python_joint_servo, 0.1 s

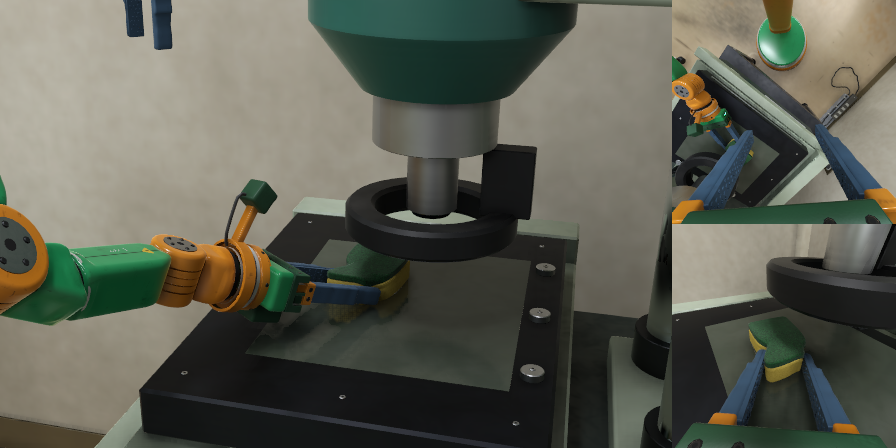R joints 1 44 -34 98 -39 -21 -95, 472 -205 15, 93 16 -34, 16 -99 -3, 45. L joints 125 3 -93 74 124 -98 73, 329 -12 270, 0 0 -100, 0 100 0, 80. Torso joints 808. Camera 24 -950 425, 46 81 -36, 87 -50 1
right.servo_j([0.012, 0.773, -0.597, 1.708, -0.681, -0.361, -1.657])
right.gripper.move(0.045)
left.servo_j([2.184, 0.057, -1.630, 1.297, 2.169, -1.712, 1.266])
left.gripper.move(0.080)
torso.move(0.808)

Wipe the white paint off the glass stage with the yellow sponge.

right.servo_j([0.026, 0.780, -0.595, 1.686, -0.673, -0.344, -1.653])
right.gripper.move(0.042)
left.servo_j([2.184, 0.055, -1.631, 1.294, 2.169, -1.713, 1.265])
